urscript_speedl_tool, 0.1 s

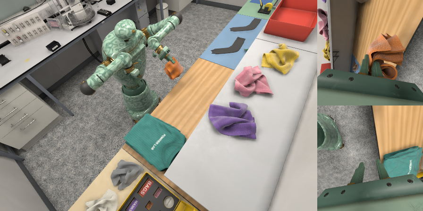R -252 824 765, 21 97 -15, 78 -26 -57, 34. L 8 809 933, 66 57 -49, -46 82 34, 10. Base. Camera 1054, -10 82 56, 99 12 0

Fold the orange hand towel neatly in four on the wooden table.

speedl(in_tool([0.000, 0.000, 0.000, 0.00, 0.00, 0.00]), a=5) # right
rq_move(175) # right
speedl(in_tool([-0.008, 0.000, 0.043, -0.43, -0.21, -0.47]), a=5) # left
rq_move(255) # left
set_base([0.000, 0.000, 0.00])
